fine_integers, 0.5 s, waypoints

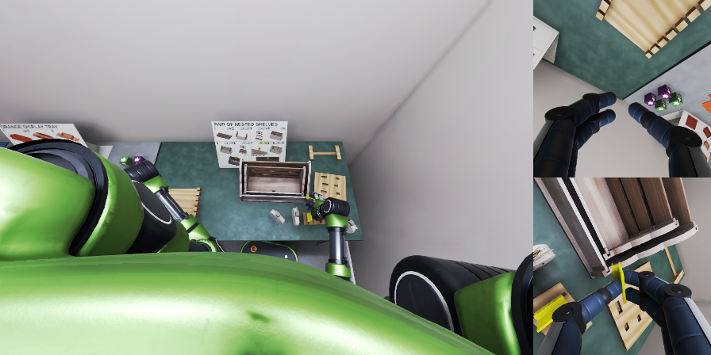R 418 -151 156, 67 17 -73, 75 -20 64, 0, tips 0 -7 145, 12 8 146, -12 8 146. L 301 573 318, 45 30 -84, -68 73 -11, 14, tips 0 16 145, 12 -16 147, -12 -15 147. Base. Camera 91 14 1021, 41 9 -91, 21 -98 0
41775,-15100,15584,19918,17430,9436,0,0,-674,14470,1151,842,14600,-1151,830,14612,30120,57284,31751,-9797,23806,1407,1407,0,1611,14544,1151,-1550,14685,-1152,-1462,14662,0,0,0

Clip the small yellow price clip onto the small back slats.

44824,-10335,17584,10451,22549,11187,0,0,427,13933,1152,-41,14250,-1151,-55,14225,30140,57257,31800,-9797,23809,1410,1453,0,1579,14539,1151,-1548,14681,-1151,-1490,14712,-4,0,6
